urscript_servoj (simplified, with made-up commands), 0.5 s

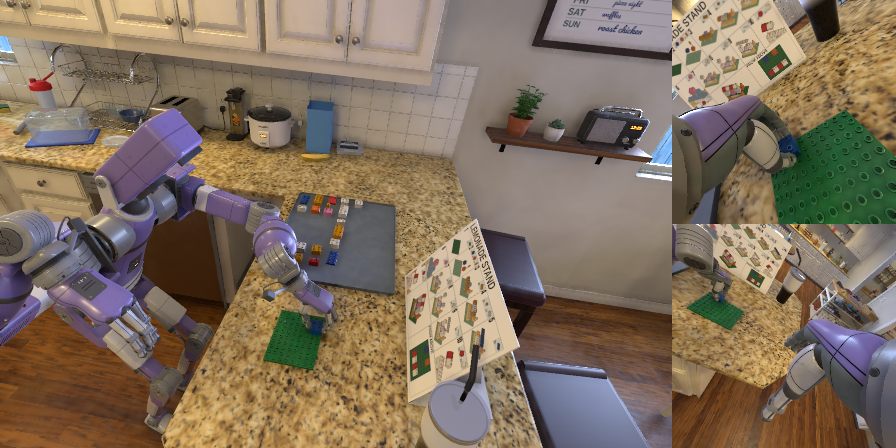R joints 140 80 -52 119 -84 108 -142, 381 -335 246, 0 0 -100, 100 0 0, 96, tips 15 -12 123, 21 106 124, 4 106 125, -13 107 122. L joints 114 4 -69 70 39 -90 65, 658 -50 30, 3 -1 -100, -99 -12 -3, 25, tips 16 -26 124, 23 -67 125, 6 -67 124, -10 -43 56. Torso joints 338. Base. Camera 811 -610 782, -18 79 -58, 96 27 8
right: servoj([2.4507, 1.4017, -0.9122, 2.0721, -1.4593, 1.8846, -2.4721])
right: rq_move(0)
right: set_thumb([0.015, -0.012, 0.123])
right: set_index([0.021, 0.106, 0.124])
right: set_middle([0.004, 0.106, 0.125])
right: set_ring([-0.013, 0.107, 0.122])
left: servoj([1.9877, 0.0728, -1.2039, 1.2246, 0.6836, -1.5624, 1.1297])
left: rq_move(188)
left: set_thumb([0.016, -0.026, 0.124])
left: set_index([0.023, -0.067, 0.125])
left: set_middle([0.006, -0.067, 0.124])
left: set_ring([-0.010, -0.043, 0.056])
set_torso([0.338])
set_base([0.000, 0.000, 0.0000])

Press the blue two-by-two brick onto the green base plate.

right: servoj([2.4507, 1.4002, -0.9125, 2.0703, -1.4603, 1.8851, -2.4726])
left: servoj([1.9796, 0.0706, -1.2059, 1.2220, 0.6783, -1.5622, 1.1318])
left: rq_move(227)
left: set_thumb([0.020, -0.063, 0.108])
left: set_index([0.022, -0.047, 0.118])
left: set_middle([0.006, -0.051, 0.117])
set_base([0.000, 0.000, 0.0001])
